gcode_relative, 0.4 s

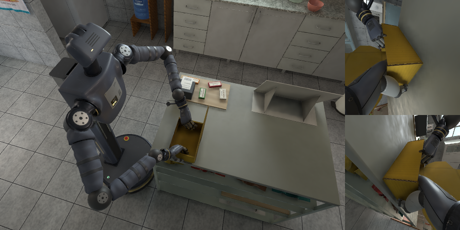R 524 -109 893, 66 -7 -75, 8 100 -2, 11, tips 14 35 123, 21 61 124, 4 61 125, -13 62 121, -28 61 109. L 527 122 893, 65 5 -75, -8 100 1, 12, tips 15 -35 124, 21 -61 125, 4 -63 125, -12 -63 122, -27 -66 109. Base. Camera 586 -565 2002, -15 54 -83, 96 28 1

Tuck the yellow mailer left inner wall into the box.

T1 G91 G1 X0.0 Y0.0 Z0.0 A0.0 B0.0 C0.0 S38.6
T1 M100 (thumb) 0.9 -13.1 1.0
T1 M100 (index) 0.1 11.5 1.1
T1 M100 (middle) 0.0 11.0 0.0
T1 M100 (ring) 0.0 9.6 0.0
T1 M100 (little) 0.2 13.0 0.1
T2 G91 G1 X0.0 Y0.0 Z0.0 A0.0 B0.0 C0.0 S38.6
T2 M100 (thumb) -0.1 12.9 0.0
T2 M100 (index) 0.0 -11.0 0.0
T2 M100 (middle) 0.0 -8.9 0.0
T2 M100 (ring) 0.0 -9.2 0.0
T2 M100 (little) 0.0 -8.0 0.0
